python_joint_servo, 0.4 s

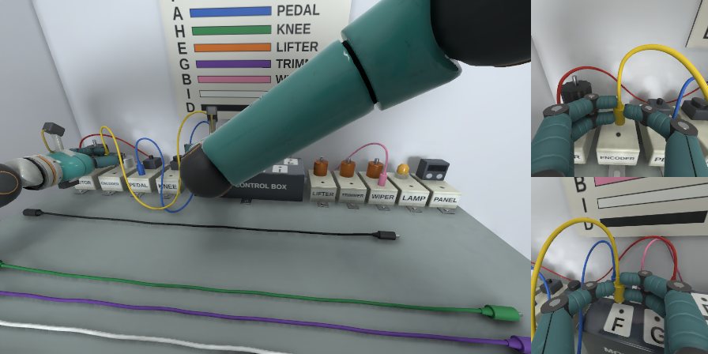R joints 91 12 -108 62 -1 -64 -145, 700 44 918, 99 5 -14, 5 -100 -1, 6, tips 0 -13 129, 12 8 131, -12 11 131. L joints 76 51 -104 59 -61 -34 -101, 750 308 888, 97 -21 -14, -22 -98 -1, 6, tips 0 12 129, 12 -10 129, -12 -12 130. Torso joints 477. Base. Head -7 25. Camera 199 -11 1063, 90 -11 -42, -12 -99 0
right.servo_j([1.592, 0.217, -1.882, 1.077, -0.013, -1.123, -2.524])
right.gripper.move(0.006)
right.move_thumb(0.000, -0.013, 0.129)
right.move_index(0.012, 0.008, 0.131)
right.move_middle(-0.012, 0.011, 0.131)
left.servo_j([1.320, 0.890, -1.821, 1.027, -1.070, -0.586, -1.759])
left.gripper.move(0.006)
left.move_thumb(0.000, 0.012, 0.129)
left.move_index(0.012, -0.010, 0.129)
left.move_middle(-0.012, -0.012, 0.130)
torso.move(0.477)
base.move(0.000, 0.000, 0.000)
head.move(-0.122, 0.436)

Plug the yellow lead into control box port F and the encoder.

right.servo_j([1.583, 0.213, -1.888, 1.074, -0.029, -1.133, -2.513])
right.gripper.move(0.000)
right.move_thumb(0.000, 0.000, 0.121)
right.move_index(0.012, -0.004, 0.124)
right.move_middle(-0.012, -0.001, 0.124)
left.servo_j([1.326, 0.887, -1.835, 1.033, -1.035, -0.583, -1.840])
left.gripper.move(0.000)
left.move_thumb(0.000, -0.003, 0.118)
left.move_index(0.012, 0.002, 0.123)
left.move_middle(-0.012, 0.003, 0.122)
head.move(-0.120, 0.436)
